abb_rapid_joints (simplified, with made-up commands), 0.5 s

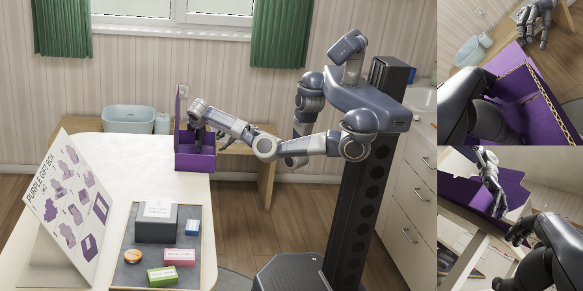R joints 86 13 -24 76 106 -97 -90, 386 -385 785, 75 51 -43, 36 23 90, 56, tips 15 12 124, 24 82 125, 6 82 126, -9 40 66, -21 39 60. L joints -26 79 -35 24 71 -79 -61, 509 -228 857, 0 -6 -100, 18 98 -6, 89, tips 14 5 124, 21 -96 127, 4 -102 125, -12 -99 122, -27 -97 106. Torso joints 433. Base. Camera 864 1623 1747, -21 -88 -43, -98 20 7
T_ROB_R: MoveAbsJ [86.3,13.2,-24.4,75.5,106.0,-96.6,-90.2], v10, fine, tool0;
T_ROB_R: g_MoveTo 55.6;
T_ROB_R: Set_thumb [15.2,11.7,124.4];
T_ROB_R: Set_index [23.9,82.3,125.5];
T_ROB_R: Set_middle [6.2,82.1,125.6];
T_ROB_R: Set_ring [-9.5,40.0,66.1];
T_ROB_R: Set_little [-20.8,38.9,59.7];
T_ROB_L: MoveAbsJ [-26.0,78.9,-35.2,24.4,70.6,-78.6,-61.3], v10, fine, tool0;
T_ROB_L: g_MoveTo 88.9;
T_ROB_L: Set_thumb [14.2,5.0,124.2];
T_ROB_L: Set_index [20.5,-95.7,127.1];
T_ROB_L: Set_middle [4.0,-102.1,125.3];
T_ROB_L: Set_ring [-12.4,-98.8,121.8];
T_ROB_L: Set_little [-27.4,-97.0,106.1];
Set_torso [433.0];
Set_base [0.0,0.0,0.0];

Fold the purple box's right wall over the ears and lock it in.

T_ROB_R: MoveAbsJ [83.4,13.0,-25.5,74.7,107.3,-93.1,-91.9], v50, fine, tool0;
T_ROB_R: g_MoveTo 55.4;
T_ROB_R: Set_thumb [15.3,11.5,124.4];
T_ROB_R: Set_index [23.9,81.8,125.4];
T_ROB_R: Set_ring [-9.5,39.9,66.0];
T_ROB_R: Set_little [-21.4,39.0,59.7];
T_ROB_L: MoveAbsJ [-23.8,76.9,-36.6,26.7,73.0,-78.1,-61.9], v20, fine, tool0;
T_ROB_L: g_MoveTo 83.8;
T_ROB_L: Set_thumb [14.6,0.3,125.6];
T_ROB_L: Set_index [20.8,-99.8,125.5];
T_ROB_L: Set_ring [-12.5,-98.5,121.8];
T_ROB_L: Set_little [-27.9,-98.2,105.5];
Set_base [0.1,-0.2,0.0];
